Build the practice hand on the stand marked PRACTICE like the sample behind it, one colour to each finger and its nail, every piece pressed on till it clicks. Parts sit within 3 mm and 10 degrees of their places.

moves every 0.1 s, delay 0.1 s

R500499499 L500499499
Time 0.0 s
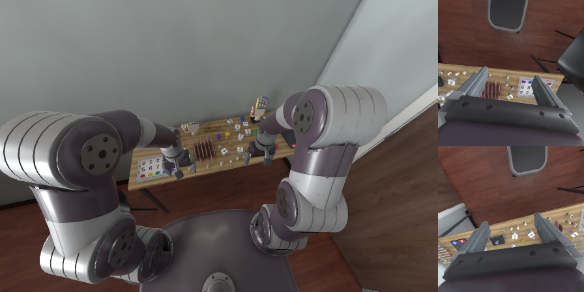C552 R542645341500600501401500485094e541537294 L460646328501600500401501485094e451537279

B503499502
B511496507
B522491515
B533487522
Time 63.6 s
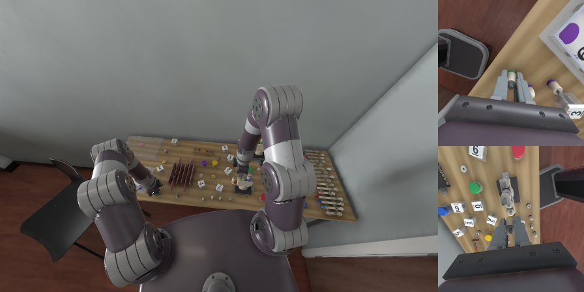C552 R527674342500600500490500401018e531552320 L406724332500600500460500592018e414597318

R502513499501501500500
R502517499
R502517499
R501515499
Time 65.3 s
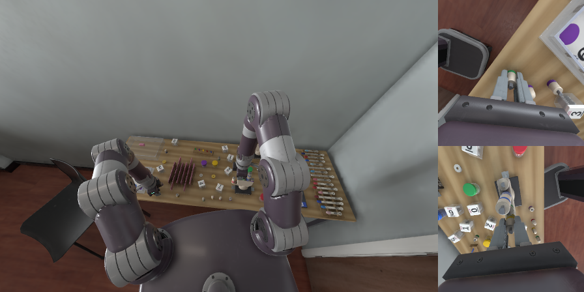C552 R527685343500600501489501401018e531560328 L406724332500600500460500592018e414597319

R501501499499500500508
R501501499
hold
R501496499 L500497498
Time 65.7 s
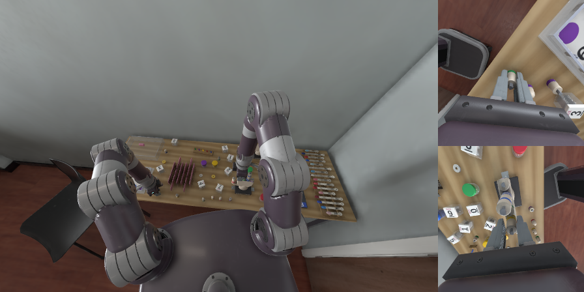C552 R527685342500600500489500401026e530560327 L406724332500600500460500592018e414597318

R501488499 L500488498
R501477499 L501476499
R502461499 L502459498
R505448500 L503445497
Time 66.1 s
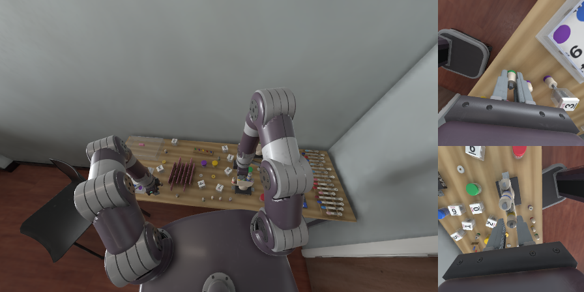C552 R528676342500600500489500401026e532553320 L406714332499600500460500592018e415588315

R512445501 L506435494
R520453503 L509432492
R532474505499501500500 L514432489
R541496508499503500500 L518434487
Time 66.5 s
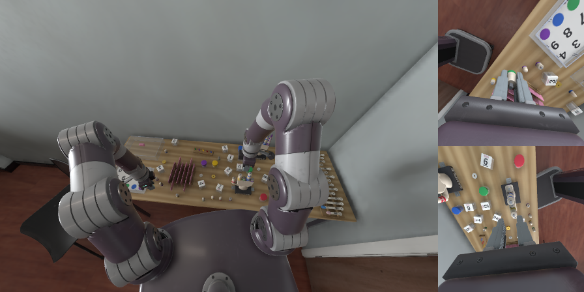C552 R535658343500600500488500401026e539542308 L409687330499600501460499592018e422564306

R547518511500510500500 L524437484
R550532511500518500500 L530440482
R551541509500524499500 L536444479
R549544508500526499500 L542449477
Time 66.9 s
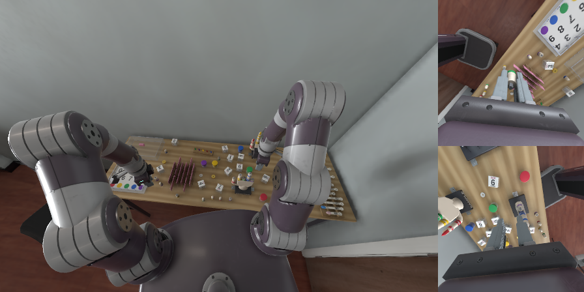C552 R555669348499600499467499406026e550550318 L420662323499600501460499592018e435545287

R546544506501526499500 L549456477
R544540504501524499500 L555464479e527480457
R536529500501518499500e521519511 L561474484e521485468
R526517496501511499500e513512502 L565482488e516489482
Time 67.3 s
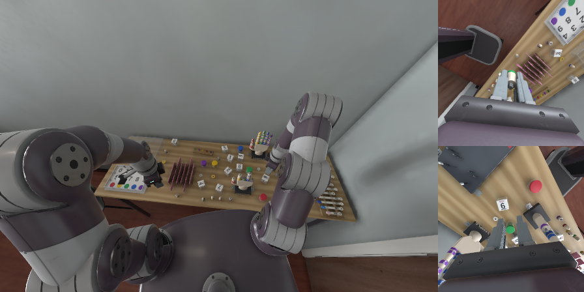C552 R572685350499600500438499421026e563563327 L442647315498600501460499592018e446536269

R513507496500505499500 L567491493e514494495
R504502498500502499500 L567498499500502498500
R500500499 L568505506500508498500
L568510512500515498500
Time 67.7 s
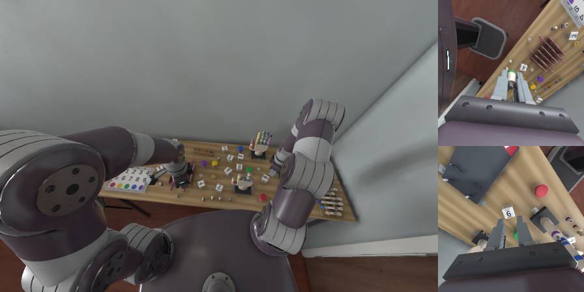C552 R576687350500600500435500424026e566566327 L467645314498600500462499593018e451535269

L566514516499519498500
L565517519500521498500
L563519522500521498500
L562520525500520498500
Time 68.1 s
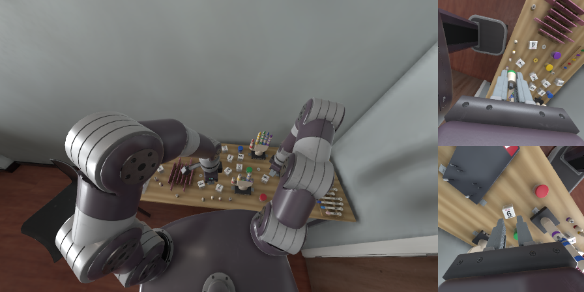C552 R576687349500600500435500424026e566565327 L497653322498600500492500600018e469543284

L560521527500516498500
L559522528501512498500
L556522527
L551520525
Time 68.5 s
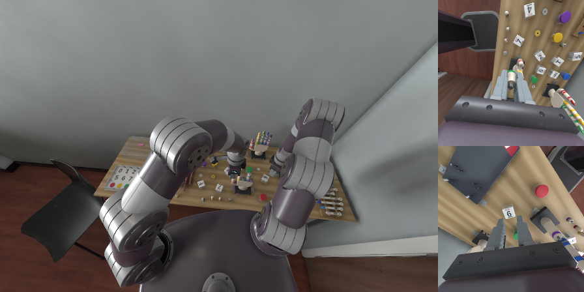C552 R576687349500600500435500424026e566565326 L518661332499600499509501600018e481553293

L541517520501501499500
L530512514
L516506507
L505502502
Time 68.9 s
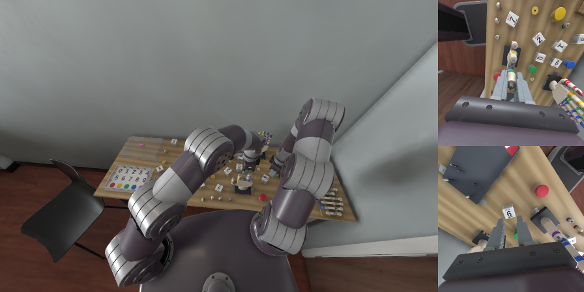C552 R575687349500600500435500424026e565565326 L534667339499600500510501599018e493567300

hold
hold
hold
hold
R499499499
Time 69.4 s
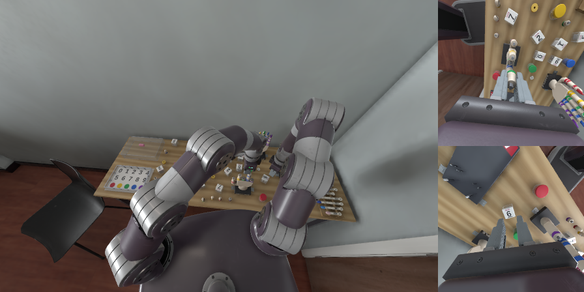C552 R576687349500600500435500424026e566565326 L534667340500600500510500599018e494567301

R498499498 L498499499
hold
hold
hold
Re499502497 L499503499
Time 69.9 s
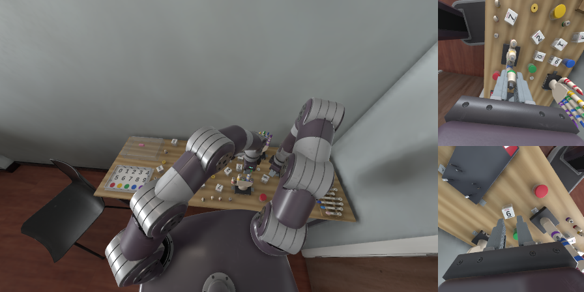C552 R575687349500600500435500424026e566565326 L534667340500600500510500599018e494567301

L500507499
R499499499 L500513499500501500500
L500516499
L499518498
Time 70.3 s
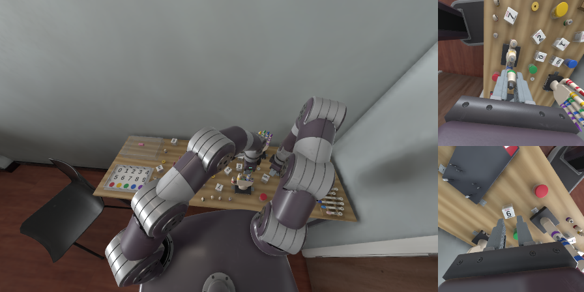C552 R575686349500600500435500424026e565564326 L534671340500600500511500599018e495570302

L500514499
L500507499
L499502499
hold
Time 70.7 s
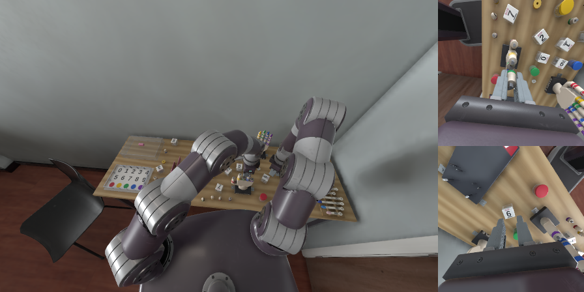C552 R575686349500600500435500424026e565564326 L534675340500600500511500599018e495572302

hold
L499505499500501500500
L499512499500502500500
L499517499500503500500
L499517499
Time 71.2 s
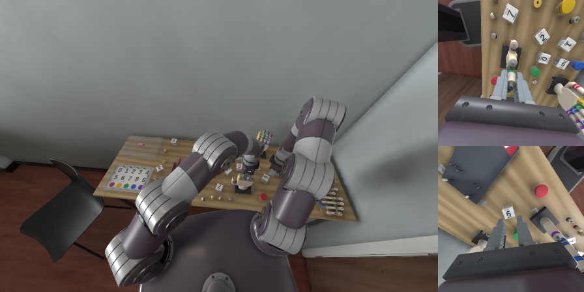C552 R575686349500600500435500424026e565564326 L534678340500600500513500599018e496575304

L499516498
L499512498501501499500
L499507498
hold
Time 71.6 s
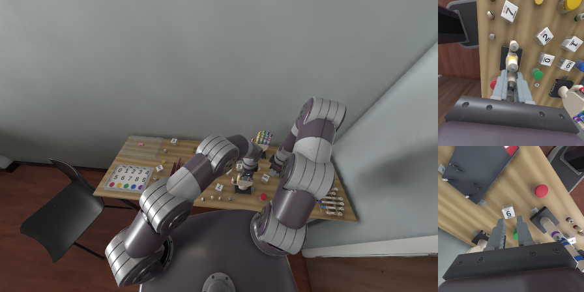C552 R575686349500600500435500424026e565564326 L534684340500600500515500599018e498578305

hold
L500504500
L500508500
L500510499
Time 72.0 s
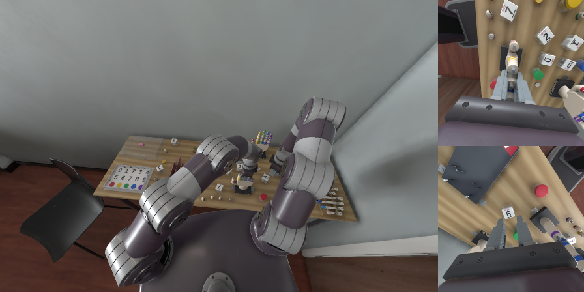C552 R575686349500600500435500424026e565564326 L534685340500600500515500599018e498578305

L500511499
hold
hold
L500506499
L500503499500500501510
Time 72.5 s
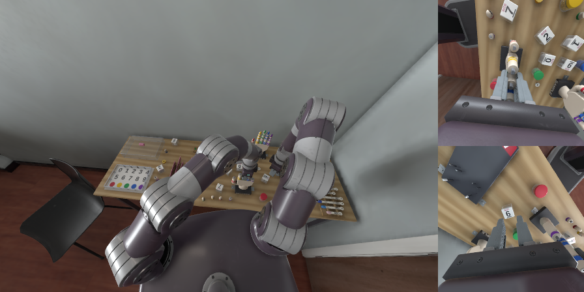C552 R576686350500600500435500424026e566565327 L535685341501600500515500599018e498579306

L500502499500500501508
hold
hold
L498496498
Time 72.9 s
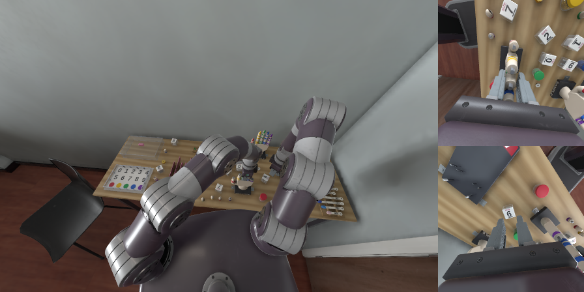C552 R575686349500600500435500424026e565564325 L534686340500600500515500599026e497579304

L498487499
L499474499
L499455499
L497440498
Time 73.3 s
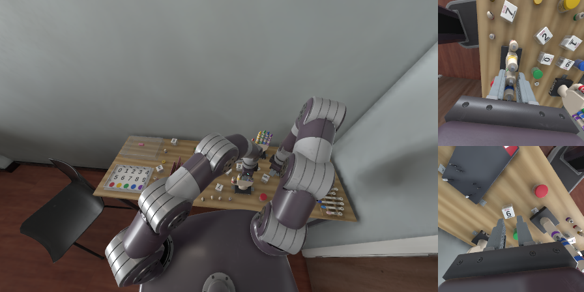C552 R575686349500600500435500424026e565564325 L534679340500600500515500599026e495572302

L492431498
R498499499 L486432497500499500500
R494499502500501500500 L481446497500498500500
R490499505500502500500 L478462497500496501500
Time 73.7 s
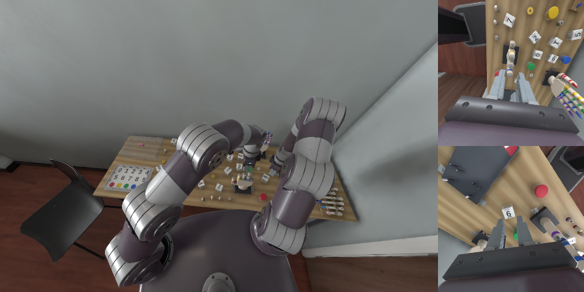C552 R575686349500600500435500424026e564564326 L531652340501600501514499599026e486556296

R488500507500502500500 L476471497499495501500
R482500511500503500500 L469477496499491501500
R467498521501507500500 L454487495500481500500
R453498531501511500500 L440501493500471500500
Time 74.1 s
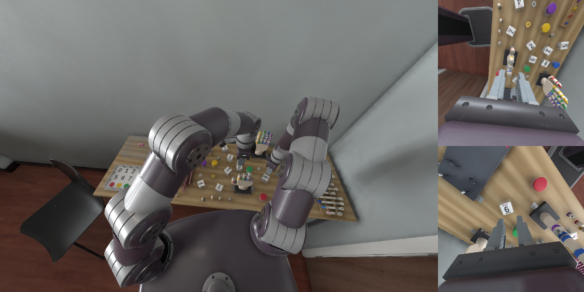C552 R568686353500600500431500427026e558565329 L519641339500600500504500600026e477548291

R445501535500513500500 L435515492499466500500
R444507536500514500500 L438527493499463501500
R445513535501515500500 L443535493500461501500
R445518534501516500500 L447539492500460501500
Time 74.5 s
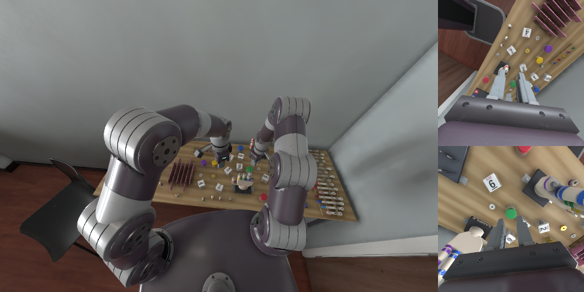C552 R547688368501600499419500442026e543571336 L495648337501600500456500590026e467545291

R445522532501516501500 L449541491500460500500
R445525531501515501500 L450543492500459500500
R445526531501514501500 L452545492500459500500
R446526531501513501500 L453547492500459501500
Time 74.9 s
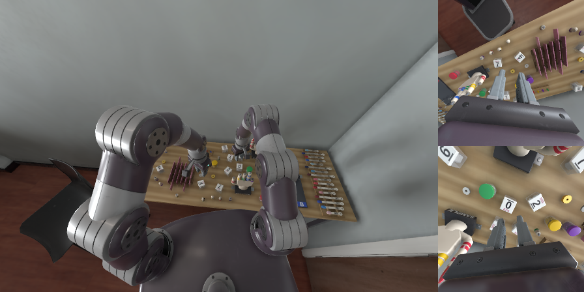C552 R527696380501600499409500459026e532582342 L476663335501600500418501557026e462548296

R448524530501512501500 L455548492500459501500
R453519526501509501500 L456549493500460500500
R464512520 L456551493501461500500
R477507513 L456552492501463501500
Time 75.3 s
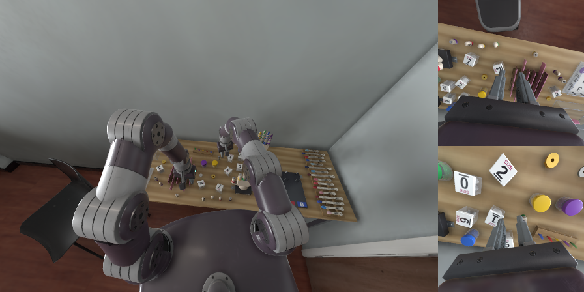C552 R504706393500600499403500475026e518604345 L456686332501600499400501496026e451563311

R489503506 L458551492500465501500
R497500501 L463546493500471501500
L472536495501480500500
L481524497501489500500
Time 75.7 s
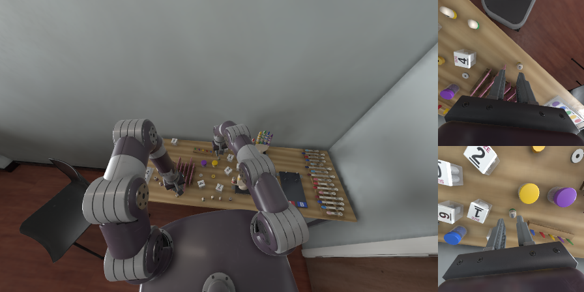C552 R500708396500600500403500475026e517607345 L440706329500600499412500453026e440579319

L491511498501495500500
L498503499
hold
hold
